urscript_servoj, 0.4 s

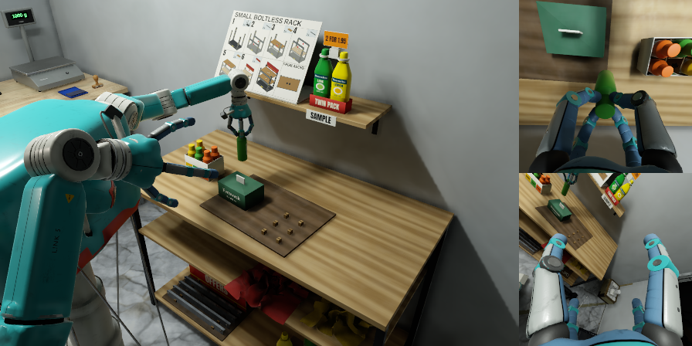R joints 69 40 -18 127 82 -78 110, 373 -32 559, 31 83 -46, 94 -33 4, 126, tips 0 -73 123, 72 0 123, 0 72 123, -72 0 123. L joints -19 69 39 76 67 -101 -10, 206 756 223, 2 0 -100, -92 -38 -2, 19, tips 0 16 122, 17 0 122, 0 -17 122, -16 0 122. Torso joints 562. Base. Camera 675 -564 905, -25 81 -52, 96 28 -1
servoj([1.1990, 0.6970, -0.3141, 2.2180, 1.4377, -1.3533, 1.9277]) # right
rq_move(0) # right
set_thumb([0.000, -0.073, 0.123]) # right
set_index([0.072, 0.000, 0.123]) # right
set_middle([0.000, 0.072, 0.123]) # right
set_ring([-0.072, 0.000, 0.123]) # right
servoj([-0.3327, 1.1986, 0.6720, 1.3190, 1.1626, -1.7685, -0.1799]) # left
rq_move(216) # left
set_thumb([0.000, 0.016, 0.122]) # left
set_index([0.017, 0.000, 0.122]) # left
set_middle([0.000, -0.017, 0.122]) # left
set_ring([-0.016, 0.000, 0.122]) # left
set_torso([0.562])
set_base([0.000, 0.000, 0.0000])

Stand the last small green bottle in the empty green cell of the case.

servoj([1.1951, 0.6974, -0.3147, 2.2208, 1.4353, -1.3521, 1.9275]) # right
servoj([-0.6701, 1.1981, 0.9372, 1.3276, 1.2807, -1.7606, -0.3235]) # left
rq_move(245) # left
set_thumb([0.000, -0.003, 0.110]) # left
set_index([-0.011, 0.000, 0.103]) # left
set_middle([0.000, 0.011, 0.103]) # left
set_ring([0.013, 0.000, 0.102]) # left
set_torso([0.563])
set_base([0.000, 0.000, -0.0003])
